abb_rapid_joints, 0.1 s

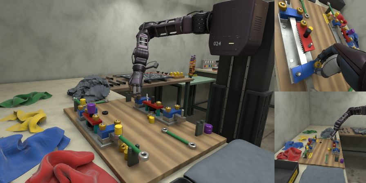R joints 82 72 -117 118 59 -38 23, 390 -246 91, -16 -12 -98, 79 58 -20, 15, tips 11 25 104, 20 51 106, 5 52 105, -8 33 49, -17 33 45. Torso joints 736. Base. Camera 873 403 319, -57 -78 -25, -81 58 3
MoveAbsJ [82.4,72.0,-116.9,118.0,58.6,-37.7,23.1], vmax, fine, tool0;
g_MoveTo 14.5;
Set_thumb [11.1,24.5,104.5];
Set_index [20.4,51.1,106.0];
Set_middle [4.9,52.2,105.1];
Set_ring [-7.7,33.2,49.4];
Set_little [-17.3,32.7,44.8];
Set_torso [736.3];
Set_base [0.0,0.0,0.0];

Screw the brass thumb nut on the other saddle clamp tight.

MoveAbsJ [75.1,71.5,-109.9,123.3,40.1,-51.7,64.7], vmax, fine, tool0;
g_MoveTo 0.1;
Set_thumb [14.4,40.5,99.6];
Set_index [18.4,41.5,102.7];
Set_middle [4.6,45.1,102.3];
Set_ring [-8.7,34.3,47.6];
Set_little [-17.3,33.7,44.0];
